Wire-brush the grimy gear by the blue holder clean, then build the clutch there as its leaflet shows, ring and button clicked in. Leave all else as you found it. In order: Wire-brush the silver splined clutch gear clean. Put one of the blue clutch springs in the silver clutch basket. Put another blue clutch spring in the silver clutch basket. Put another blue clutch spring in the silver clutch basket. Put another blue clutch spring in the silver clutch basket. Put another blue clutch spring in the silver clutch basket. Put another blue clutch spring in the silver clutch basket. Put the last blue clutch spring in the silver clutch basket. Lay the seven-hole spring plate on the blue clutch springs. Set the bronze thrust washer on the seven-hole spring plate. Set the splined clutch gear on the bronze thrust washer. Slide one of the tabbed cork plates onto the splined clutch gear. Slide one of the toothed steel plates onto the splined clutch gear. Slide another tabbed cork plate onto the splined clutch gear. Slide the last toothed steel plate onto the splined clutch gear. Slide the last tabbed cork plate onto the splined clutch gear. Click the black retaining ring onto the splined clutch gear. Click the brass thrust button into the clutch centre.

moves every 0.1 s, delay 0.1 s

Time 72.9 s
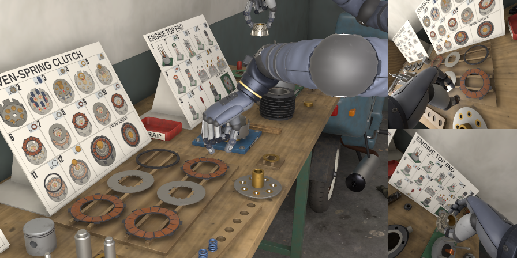C522 R553568641500600500407500537039t514519624i524572625m506573625r490543556l478542551e643560649 L514612489500600501598500518011t515472625i515435625m507456574r490459567l479462559e559547414

L495504448e535514460
L496504447
L496504447
L495505448
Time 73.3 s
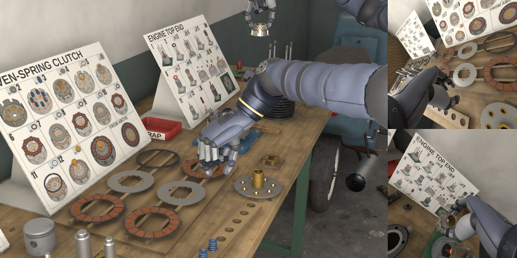C522 R553568641500600500407500537039t514519624i524572625m506573625r490543556l478542551e643561649 L512614466501600501598499518011t515472625i515435625m507456574r490459567l479462559e576555397

L495505448499500501500
L495505448
L496505452
L497505458500500500500
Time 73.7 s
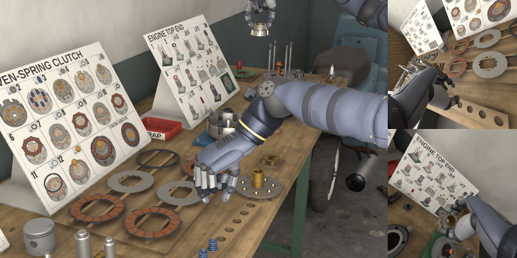C522 R554568641500600500407500537039t514519624i524572625m506573625r490543556l478542551e643561649 L509616443500600500598500518011t515472625i515435625m507456574r490459567l479462559e592562388

L497505467
L498504476
L499503487
hold
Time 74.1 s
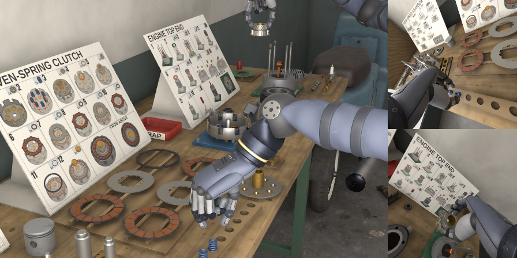C522 R554568641500600500407500537039t514519624i524572625m506573625r490543556l478542551e643561649 L508618430500600500598500518011t515472625i515435625m507456574r490459567l479462559e598565386

hold
hold
hold
hold
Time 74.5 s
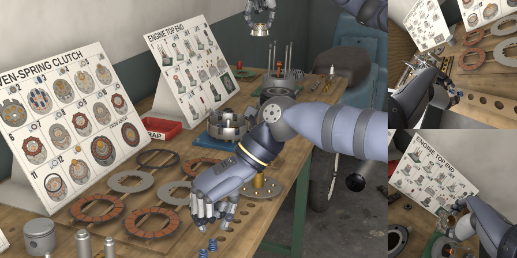C522 R554568641500600500407500537039t514519624i524572625m506573625r490543556l478542551e643561649 L508619429500600500598500518011t515472625i515435625m507456574r490459567l479462559e598565386

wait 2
L500508499
L500516498
L500517498
L500513499
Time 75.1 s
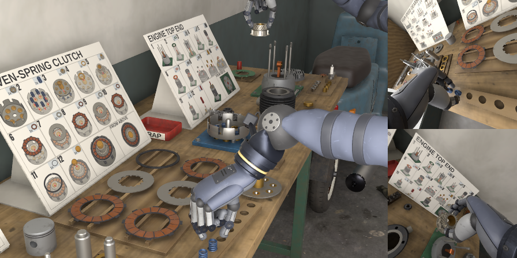C522 R553568641500600500407500537039t514519624i524572625m506573625r490543556l478542551e643561649 L508624429500600500598500518011t515472625i515435625m507456574r490459567l479462559e598564386

L501507500
hold
hold
hold
Lt499494500i500505500
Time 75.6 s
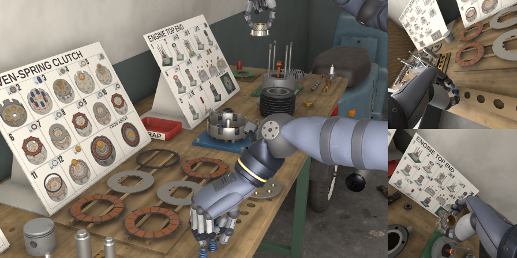C522 R554568641500600500407500537039t514519624i524572625m506573625r490543556l478542551e643561649 L508626429500600500598500518011t515472625i515435625m507456574r490459567l479462559e597564386

hold
Lt500494500i501505500
Lt500494500i501506500
Lt501497499i501504499r500500499
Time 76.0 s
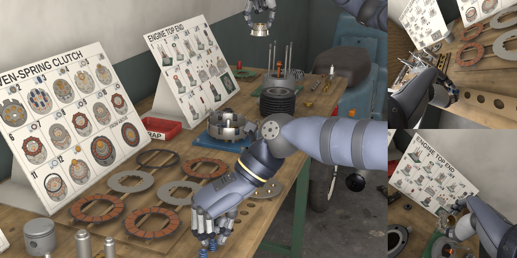C522 R554568641500600500407500537039t514519624i524572625m506573625r490543556l478542551e643561649 L508626429500600500598500518004t515467625i516439626m507456574r490459567l479462559e597564386

Lt501493497i501508497m500500498r500500498l500499499
Lt501488495i501511495m500500497r500500497l501499497
Lm500500497r500500497
L501495501m500500497r500500497l501499497
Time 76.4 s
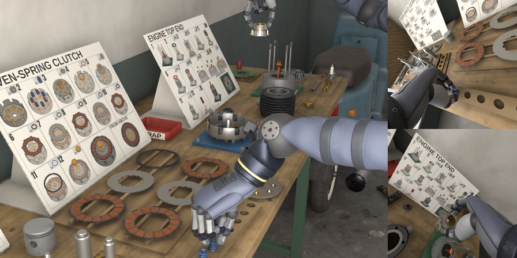C522 R553568641500600500407500537039t514519624i524572625m506573625r490543556l478542551e643561649 L508626429500600500598500518003t515466624i516441625m507456571r490459564l479461557e597564386

L501486505i502511497m500500497r500500497
L502481515500503500500t502489497m500500497r500500497l500500498
L505482530500506500500m500500497r500500497l500500498
L506485541500507500500
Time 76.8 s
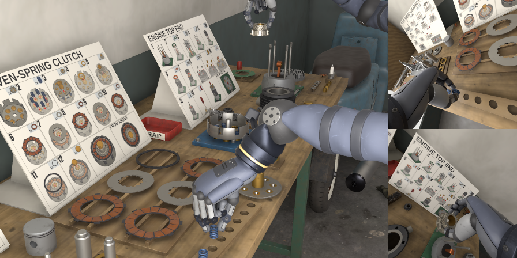C522 R554568640500600500407500537039t514519624i524572625m506573625r490543556l478542551e643561649 L509619436500600500599500513003t515466624i516441625m507456568r491459560l479460554e596563386

L507488548500509499500m500500497r499499497l500499498
L508490551500509499500
L508491552501509500500m500500497r500499498l500499498e472487514
L508492551501510500500
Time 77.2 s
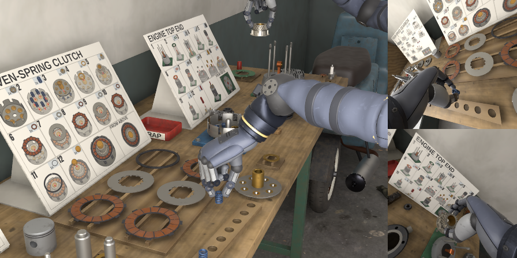C522 R553568641500600500407500537039t514519624i524572625m506573625r490543556l478542551e644560649 L513614458500600500600500500003t515466624i516441625m507456565r490459557l478459552e584559392

L508493551500510500500m500499498r500499499l500499499e469482520
L508494552500509500500e467479524
L507492552500509500500
L508494552500510499500
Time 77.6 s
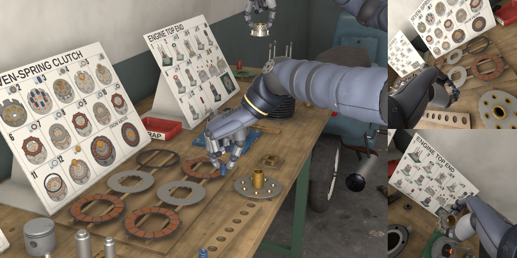C522 R554568641500600500407500537039t514519624i524572625m506573625r490543556l478542551e643561649 L516611482500600500599500485003t515466624i516441625m507455563r490458557l478458551e569551402

L508495552501510500500
L509495551501510500500
L509495551500510500500e473487538
L508496552500510500500e475487540
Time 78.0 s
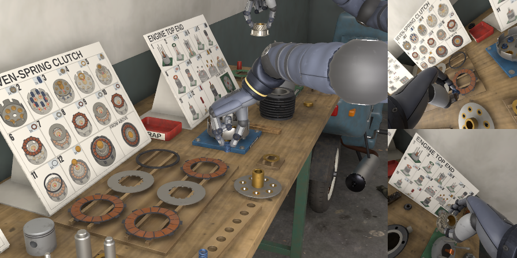C522 R553568640500600500407500537039t514519624i524572625m506573625r490543556l478542551e643560649 L520609505500600500595499470003t515466624i516441625m507455563r490458557l478458551e556545418

L508497552501510500500e478491542
L508497552501510500500e481492542
L508497551501510500500e484493543
L508498552501510500500e486496544
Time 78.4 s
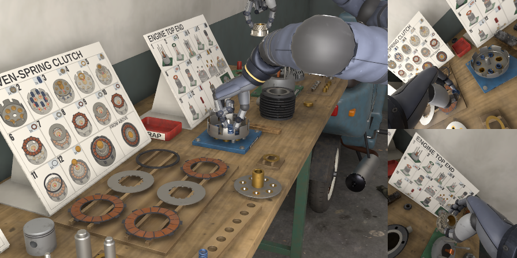C522 R553568641500600500407500537039t514519624i524572625m506573625r490543556l478542551e643560649 L523608528501600500590499455003t515466624i516441625m507455563r490458557l478458551e547541438

L508498552500510500500e488498545
L508499552500509500500e491498545
L509501551501509500500e494500546
L508504548501509501500
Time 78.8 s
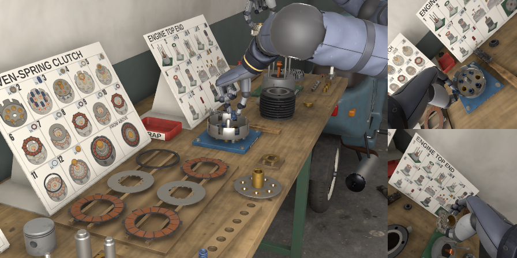C522 R553568641500600500407500537039t514519624i524572625m506573625r490543556l478542551e643560649 L527608552501600499582499443003t515466624i516441625m507455563r490458557l478458551e543540459

L507508543501508501500
L505513531501505500500
L502518514501502500500
L500516502
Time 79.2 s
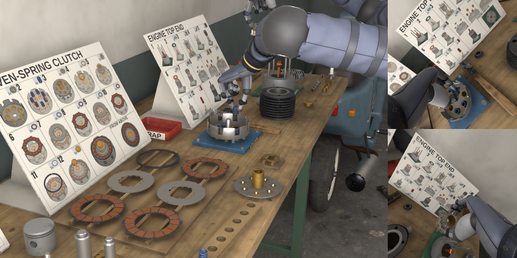C522 R554568641500600500407500537039t514519624i524572625m506573625r490543556l478542551e643560649 L529614566501600500577499436003t515466624i516441625m507455563r490458557l478458551e542545471

L500508499
hold
hold
L500504500
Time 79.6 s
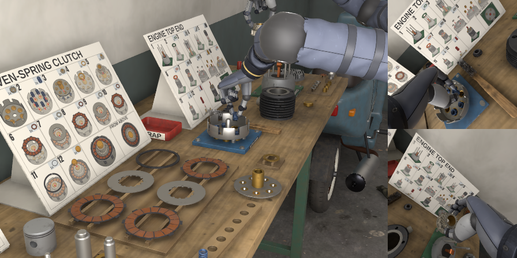C522 R554568641500600500407500537039t514519624i524572625m506573625r490543556l478542551e643560649 L529616566501600500577500436003t515466624i516441625m507455563r490458557l478458551e542546471

L500509500
L500511500
L500511500e500502503
L500510499e500502503
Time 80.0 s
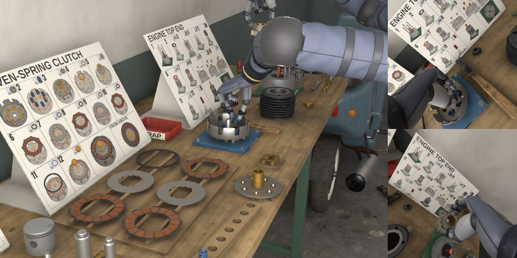C522 R553568641500600500407500537039t514519624i524572625m506573625r490543556l478542551e643560649 L529620566501600500577500436003t515466624i516441625m507455563r490458557l478458551e542548472

L500508499
hold
Lt503489497r500499499
L501500500
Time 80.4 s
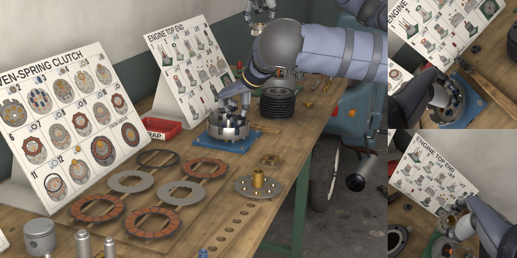C522 R553568641500600500407500537039t514519624i524572625m506573625r490543556l478542551e643560649 L529623566501600500577500436003t515466624i516441625m507455563r490458556l478458551e542549473

Rt504529492m500487496
hold
hold
Lt501495498i501506498
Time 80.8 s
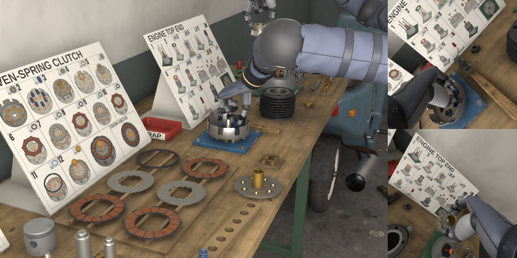C522 R554568641500600500407500537039t515519624i524572625m506573625r490543556l478542551e643560649 L529623566501600500577500436003t516466624i516441625m507455563r490457556l478458551e542549473

Lt499500500i500501500
Lt500501500i500498500
Lt500502500i499497500
Lt501503500i500496500
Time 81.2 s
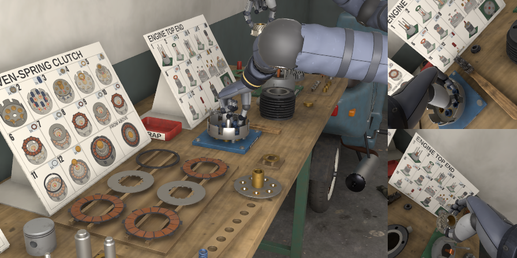C522 R554568641500600500407500537039t515519624i524572625m506573625r490543556l478542551e643560649 L529623566501600500577500436006t516468624i516438626m507455563r490457556l478458551e542549473

Lt501504500
Lt500503500i500498500m500500502r500501502l500501501
Li499499500m500501506r500502506l501502505
Lt499500500m500501504r500501505l500502504
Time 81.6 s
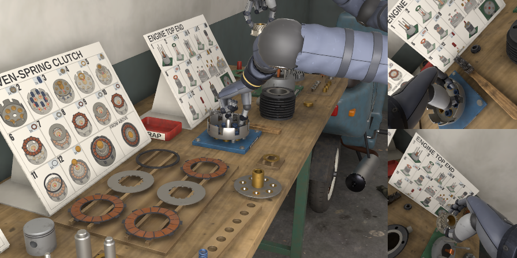C522 R554568641500600500407500537039t515519624i524572625m506573625r490543556l478542551e643560649 L529623566501600500577500436011t516471624i516435626m507455565r490458558l478459552e542549473

Lt499500500m500501507r500501503l501502504
L500494499m499499504r500500502l500501504
L500484499r500500502
L499476494m500500502r500500502
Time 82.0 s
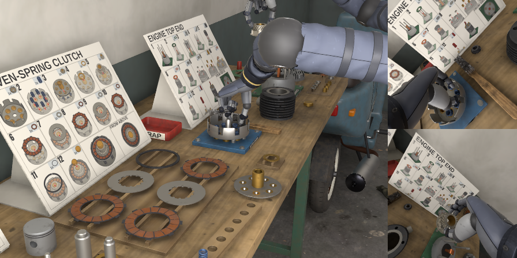C522 R553568641500600500407500537039t515519624i524572625m506573625r490543556l478542551e643560649 L529619566501600500577500436011t515471624i515435626m506455571r490459562l478461558e542548472

L498474484500498500500m500500502r500500502l501500502
L495479470500496500500r500500502
L492488458500494500500m500500501e503489462
L492495450499493500500m500501501r500501501e505491457
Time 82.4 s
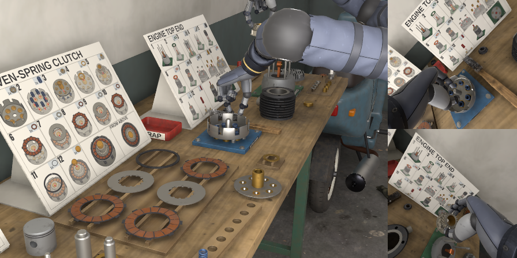C522 R554568641500600500407500537039t515519624i524572625m506573625r490543556l478542551e643561649 L527611554500600501581500441011t515471624i515435626m506455573r490459565l479461560e543542460

L492497449499494500500r500501501e507496454
L491499449500494500500m500501501e509501454
L491500449500493500500e511504455
Rt502529492i499487497 L492501449499493499500e514504456
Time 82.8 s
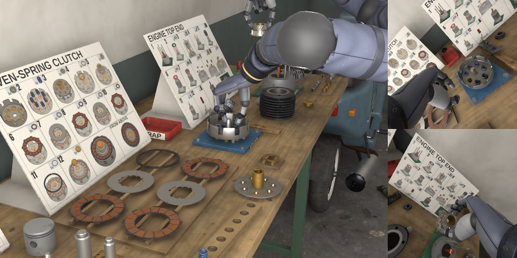C522 R553568641500600500407500537039t515519624i524572625m506573625r490543556l478542551e643560649 L523610531500600501586501449011t515471624i515435626m506457574r490460566l479461560e547542439

L492501449499493499500e517504457
L492501449500492500500e520506457
L491501449500492500500e522509460
L491502449499493500500e524510462
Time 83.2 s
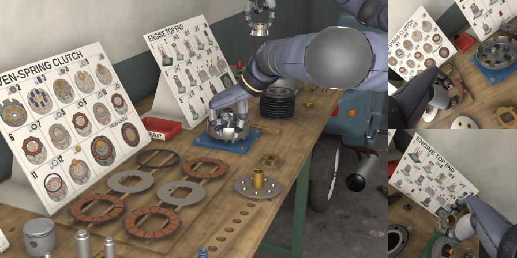C522 R554568641500600500407500537039t514519624i525572625m506573625r490543556l478542551e643560649 L519611508500600501592500460011t515471624i515435626m506457574r490460566l479461560e555545419

L492503449499493500500e527511462
L492503449500493500500e529511466
L491503449500493500500
L491503450499492500500
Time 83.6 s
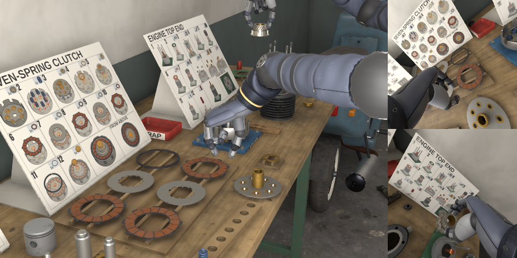C522 R554568641500600500407500537039t514519624i525572625m506573625r490543556l478542551e643561649 L515612485500600501595500470011t515471624i515435626m506457574r490460566l479461560e569551403

L492503449499492500500
L492503449500493500500
L491504449500493500500
L491504449499493500500
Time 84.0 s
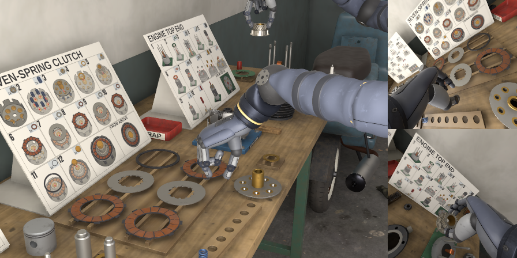C522 R554568641500600500407500537039t514519624i525572625m506573625r490543556l478542551e643561649 L511614463500600500598500481011t515471624i515435626m506457574r490460566l479461560e583558392

L492504450499493500500
L492504450500493500500
L491505450500493500500
L492505452500493500500
